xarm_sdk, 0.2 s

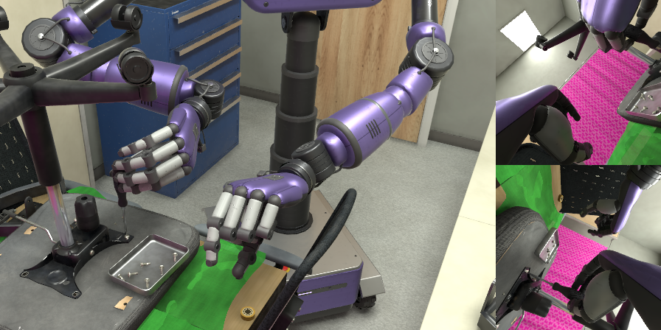R 537 -651 913, 19 -96 -21, 98 18 6, 26, tips 26 55 218, 37 106 219, 7 108 219, -21 102 213, -48 106 191. L 812 -475 846, 55 -51 -66, -27 64 -72, 45, tips 27 -33 218, 27 -132 220, 11 -76 130, -17 -70 116, -37 -68 104. Camera 1647 -705 1605, -81 26 -52, 29 96 2
right.set_servo_cartesian([536.6, -650.9, 913.2, 164.8, 77.2, 85.6])
right.set_gripper_position(131)
right.move_thumb(26.5, 54.9, 217.8)
right.move_index(37.3, 106.3, 219.1)
right.move_middle(7.3, 107.7, 218.6)
right.move_ring(-21.4, 102.2, 212.8)
right.move_little(-47.8, 105.6, 191.4)
left.set_servo_cartesian([811.6, -474.5, 846.0, -132.4, 12.5, -143.9])
left.set_gripper_position(226)
left.move_thumb(26.6, -32.8, 217.9)
left.move_index(26.6, -131.6, 219.7)
left.move_middle(10.6, -75.9, 129.7)
left.move_ring(-17.4, -70.5, 115.7)
left.move_little(-37.0, -67.8, 104.3)

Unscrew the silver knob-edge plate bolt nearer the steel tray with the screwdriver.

right.set_servo_cartesian([538.6, -650.3, 913.4, 164.7, 77.2, 85.5])
right.set_gripper_position(55)
right.move_thumb(28.9, 82.3, 208.7)
right.move_index(35.6, 88.9, 213.2)
right.move_middle(7.5, 98.2, 214.5)
left.set_servo_cartesian([811.5, -474.5, 845.9, -132.4, 12.5, -143.9])
left.move_thumb(26.6, -32.7, 217.8)
left.move_index(26.5, -131.1, 219.6)
left.move_middle(10.6, -75.9, 129.3)
left.move_ring(-17.6, -71.2, 115.3)
left.move_little(-36.7, -68.3, 103.9)
